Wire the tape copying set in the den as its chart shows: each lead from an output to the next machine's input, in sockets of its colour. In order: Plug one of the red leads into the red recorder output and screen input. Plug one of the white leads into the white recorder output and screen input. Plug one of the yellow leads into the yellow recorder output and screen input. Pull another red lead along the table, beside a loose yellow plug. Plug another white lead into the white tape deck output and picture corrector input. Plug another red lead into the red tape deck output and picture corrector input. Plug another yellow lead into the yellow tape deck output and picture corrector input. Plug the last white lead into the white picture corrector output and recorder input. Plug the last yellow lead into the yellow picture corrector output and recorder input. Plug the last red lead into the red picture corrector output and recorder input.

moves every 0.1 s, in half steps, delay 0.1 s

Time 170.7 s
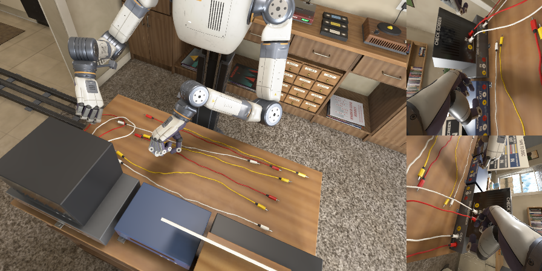C552 R416655377456584470564506424010t518529606i518564608m506544574r490540566l478539560e413651478 L488663349518585451594500534009t518470606i518436608m506456574r490460566l478461560e574654400

R550498487498534498500e557528463 L609516464500466498500
R550500485496532498500 L607516464500466498500
R550502485496532498500 L609516462500468500500
R548504485496530500500 L607516462498468500500
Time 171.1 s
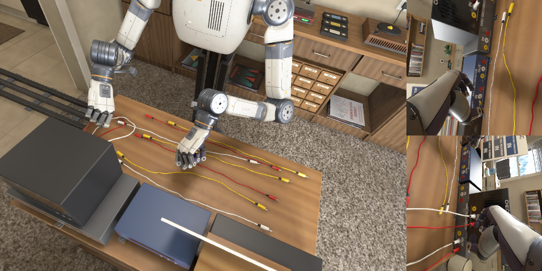C552 R427655374451585479543503410010t518529606i518564608m506544574r490540566l478539560e427658470 L512667341530585457582500557009t518470606i518436608m506456574r490460566l478461560e590654405

R548510485498530502500 L607518462498468500500
R550520483498530506500 L599524466500472498500
R554532481498532508500e543508471 L591528468500476498500
R558552475500534514500e519498468 L583534468498480500500
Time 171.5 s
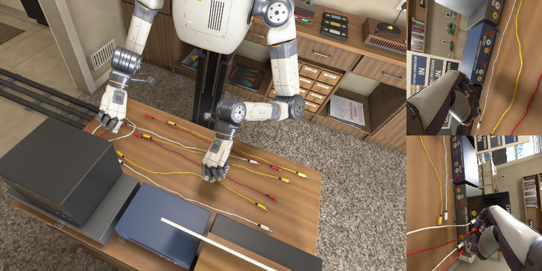C552 R436658371446583488524502403010t518529606i518564608m506544574r490540566l478539560e437660465 L533671334538585463570500572009t518470606i518436608m506456574r490460566l478461560e600652410

R559568473500534520500e501488456 L583538466496482500500
R557574473502534522500e515488452 L587542466496482498500
R556566475500534520500e545496453 L593540466498480498500
R552542481498534512500e563500457 L599532466500474498500
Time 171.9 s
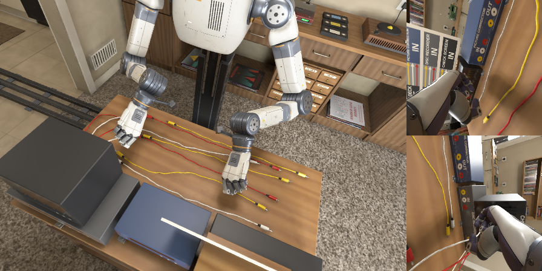C552 R447670367435576503500504400010t518529606i518564608m506544574r490540566l478539560e441659456 L550678328543584467560501580009t518470606i518436608m506456574r490460566l478461560e608650414

R546518487494530506500 L595522470500472498500
R534502491494522502500 L578514477500476496500
R522498496496514502500 L552508485500484496500
R510498500498508500500 L526504492
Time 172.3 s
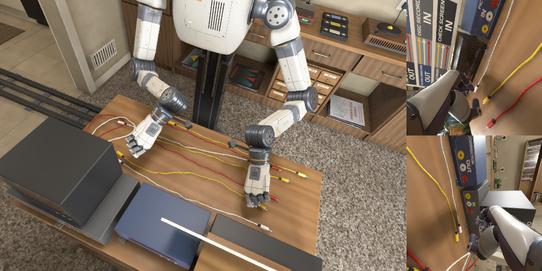C552 R454673365433573512483501401010t518529606i518564608m506544574r490540566l478539560e449659451 L565682323548584474547500588009t518470606i518436608m506456574r490460566l478461560e612649416

hold
hold
hold
hold
L498520500500504500500
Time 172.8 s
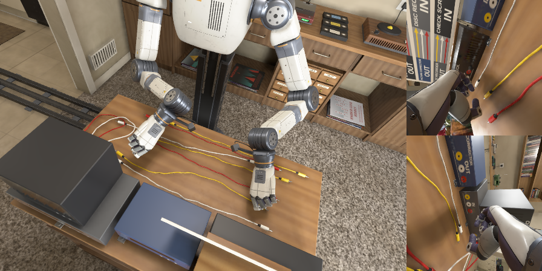C552 R456673365434574514480500402010t518529606i518564608m506544574r490540566l478539560e451659450 L569682322550583476544500590009t518470606i518436608m506456574r490460566l478461560e612649416

L496540500500510500500
L498556502500512500500
L498552500498510500500
L498542500
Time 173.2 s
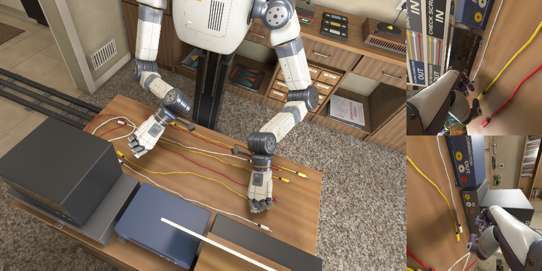C552 R456673365434574514480500402010t518529606i518564608m506544574r490540566l478539560e451659450 L568691322549583472550500587009t518470606i518436608m506456574r490460566l478461560e612649418

L498528500
L500514500
hold
hold
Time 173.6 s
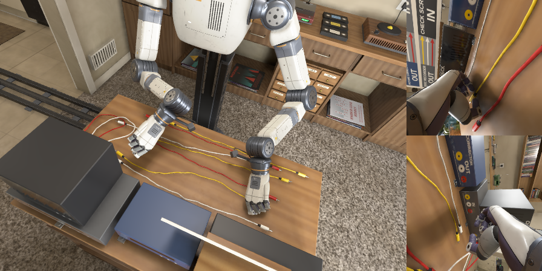C552 R456673365434574514480500402010t518529606i518564608m506544574r490540566l478539560e451659450 L568695322548583472550500586009t518470606i518436608m506456574r490460566l478461560e612650419

Lt500495500i500505500
hold
hold
Li501505500
Lt500499500i501505500
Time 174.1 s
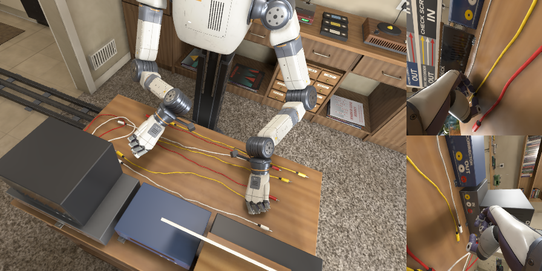C552 R456673365434574514480500402010t518529606i518564608m506544574r490540566l478539560e451659450 L568695322548583471550500586003t518466606i518440608m506456574r490460566l478461560e612650419

Lt500499500
Lt500499499i500502499
Lt501493495i501507495m500500497r500500498l501500498
Lt502487492i502512492r500500497
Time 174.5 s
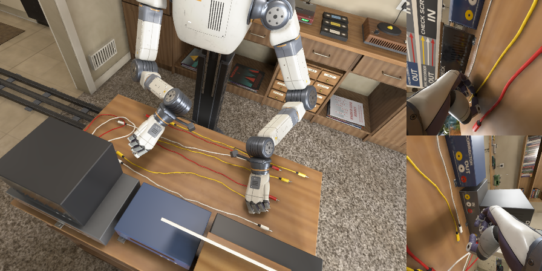C552 R456673365434574514480500402010t518529606i518564608m506544574r490540566l478539560e451659450 L568695322548583472550500586001t517466606i519442608m506456574r490460566l478461560e612650419

Lt501489493i502511493m500500497l501500497
Lt501493496i501506496m500500497r500500497
Lt501495497i501505497m500500497r500500497l501500498
Lm500500497l500500498
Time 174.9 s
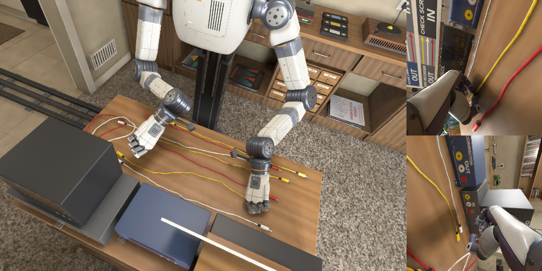C552 R456673365434574514480500402010t518529606i518564608m506544574r490540566l478539560e451659450 L568695322548583472550500586001t518465605i518443607m506456570r490460562l479461557e612650419

Lt501496498m500500497r500500497l500500498
Lm500500497l500500498
hold
L500490500498498496500t500493497i501507497m500500497r500499498l500499498
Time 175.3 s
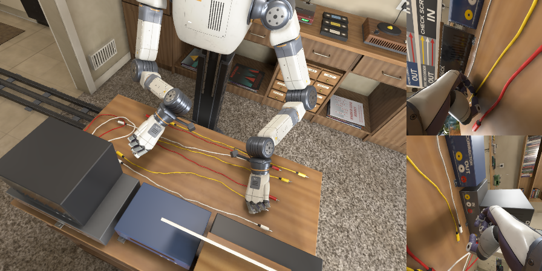C552 R456673365434574514480500402010t518529606i518564608m506544574r490540566l478539560e451659450 L568695322548583472550500586001t518465606i518443607m506456566r491460559l479460554e612650419

L500474502496494490500
L498456506492492486500
L498444510490490482500m500499499r499499498l500499498
L500438518488488480500
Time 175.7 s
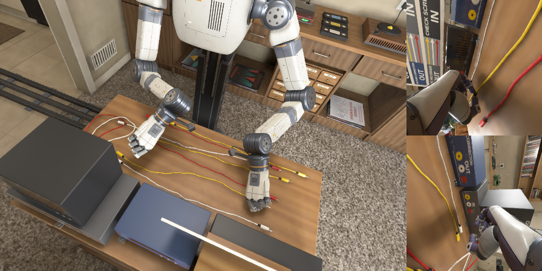C552 R456673365434574514480500402010t518529606i518564608m506544574r490540566l478539560e451659450 L568689323554579471547500588001t517465606i518443608m506456564r491459558l479459552e611651418

L502432526486486478500r499499499e494502496
L503428536486486476500t501491496i502509495r500498499
L505424540484486476500t501489495i502510494
L507424544484486476500t502488494i503512493
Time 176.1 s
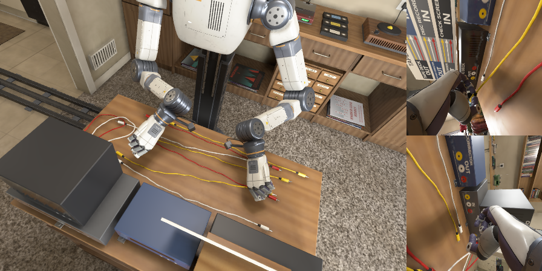C552 R456673365434574514480500402010t518529606i518564608m506544574r490540566l478539560e451659450 L569675328568567469540503592001t517465606i519443608m506455563r490458556l478459551e610651418

L511424546484484478500t502486493i503513492
L515430544484486478500t502485492i503514491
L519436542486488480500
L523444538488490482500
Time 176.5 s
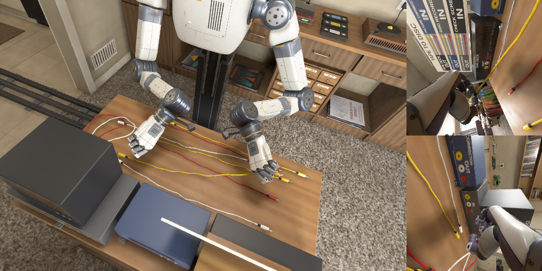C552 R456673365434574514480500402010t518529606i518564608m506544574r490540566l478539560e451659450 L573659338580551469531509595001t518465606i519443608m506455563r490457556l478459551e610652419

L527446537488490484500
L529446537488490486500
L529446537488492486500e514496516
L527450535490492486500e503508528
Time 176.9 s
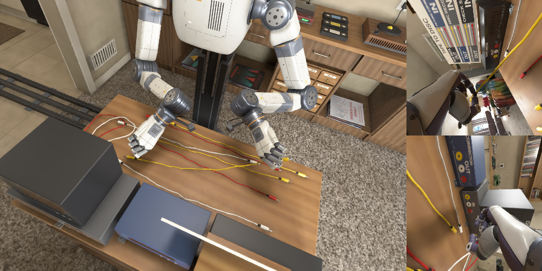C552 R456673365434574514480500402010t518529606i518564608m506544574r490540566l478539560e451659450 L578648345586541470527514595001t518465606i519443608m506455563r490457556l478459551e613650421

L523460530492494488500e491516536
L516472522494494492500e489516530
Lt501489494i502511493l500499500e492508514
Lt501494497i501507496m500499499
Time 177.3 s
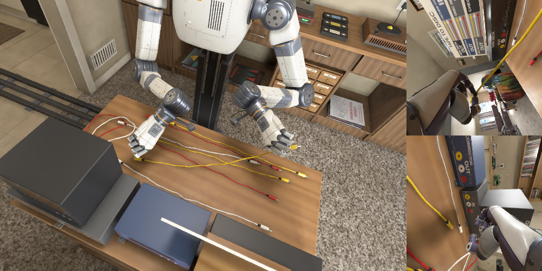C552 R456673365434574514480500402010t518529606i518564608m506544574r490540566l478539560e451658450 L581641350589535471524517595001t518465606i519443608m506455563r490457556l478458551e611653426

L500500498500500498500
hold
R500500500
hold
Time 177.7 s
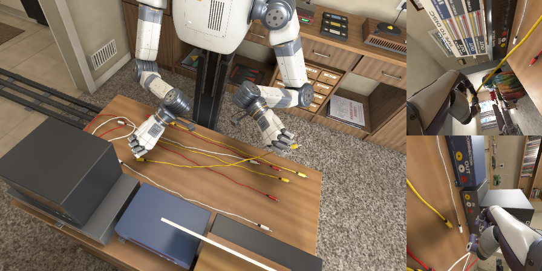C552 R456673365434574514480500402010t518529606i518564608m506544574r490540566l478539560e451658450 L581641350589534471524517595002t518465606i518443608m506454562r490457556l478458551e611653426

hold
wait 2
R502522498500496500500
R506546496500494502500
R508570494502490502500
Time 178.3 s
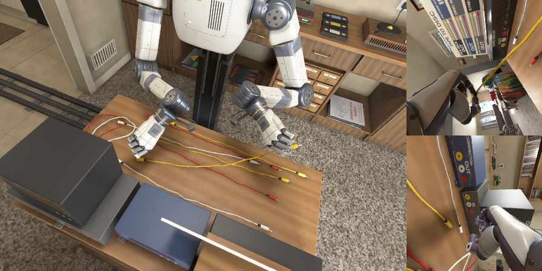C552 R456676365433574513481500402010t518529606i518564608m506544574r490540566l478539560e451659451 L582641350589534471524517595002t518465606i518443608m506454562r490457556l478458551e611653426

R510578492500490500500
R508574494500490500500
R506562496
R502542498
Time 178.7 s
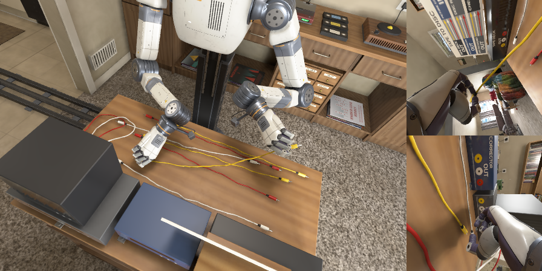C552 R457690363432573509487501401010t518529606i518564608m506544574r490540566l478539560e452660454 L581641350589534471524517595002t518465606i518443608m506454562r490457556l478458551e611653426

R502528500
R502514500
hold
hold
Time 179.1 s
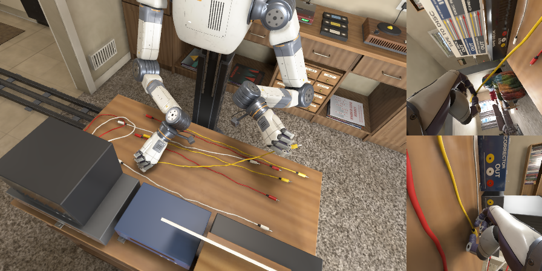C552 R458694363432573509487500401010t518529606i518564607m506544574r490540566l478539560e452660455 L581641350589534471524517595002t518465606i518443608m506454562r490457556l478458551e611653426

hold
Rt500505500i500495500
hold
hold
Ri500495500
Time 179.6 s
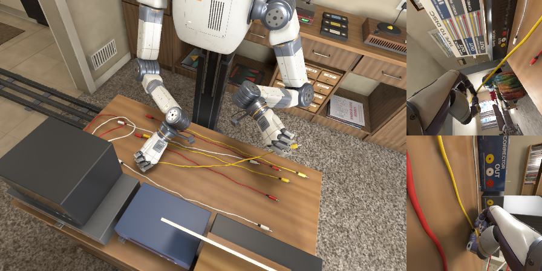C552 R458694363432573508488500401004t517533606i518561608m506544574r490540566l478539560e452661455 L582641350589534471524517595002t518465606i518443608m506454562r490457556l478458551e611653426

Ri501495500 L500500500
Rt500497500
Rt500500499i500498499
R498504502t501507496i501494496m500500498r500500497l501501498
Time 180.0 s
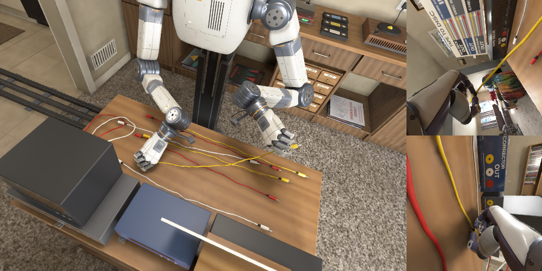C552 R458694363432573508488500401002t517534606i518558608m506544574r490540566l478539560e452660455 L582641350589534471524517595002t518465606i518443608m506454562r490457556l478458551e611653426

Rt501513494i502489493m500500497
Rt502514493i503487492m500500497r500500497l501500497
Ri503486492m500500497r500500497l500500498
Rt502514493m500500497r500500497l500500498
